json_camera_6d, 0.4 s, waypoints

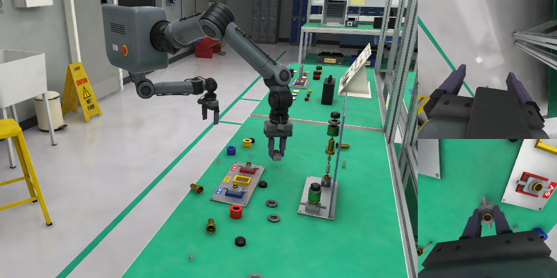R 252 52 1444, 0 92 38, -100 3 -8, 30. L 9 -111 2239, 0 92 39, 62 31 -72, 94. Base. Camera 1468, 0 -92 -39
{"right": {"position": [0.252, 0.052, 1.444], "rotation": [0.089, 0.383, -0.920, -0.996, 0.033, -0.082], "gripper": 0.030}, "left": {"position": [0.009, -0.111, 2.239], "rotation": [0.785, -0.237, 0.572, 0.620, 0.305, -0.723], "gripper": 0.094}, "base": [0.000, 0.000, 0.000]}

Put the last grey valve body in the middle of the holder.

{"right": {"position": [0.199, 0.056, 1.393], "rotation": [0.495, 0.334, -0.802, -0.869, 0.190, -0.457], "gripper": 0.019}, "left": {"position": [0.008, -0.111, 2.239], "rotation": [0.785, -0.237, 0.572, 0.619, 0.305, -0.723], "gripper": 0.094}, "base": [0.000, 0.000, 0.000]}
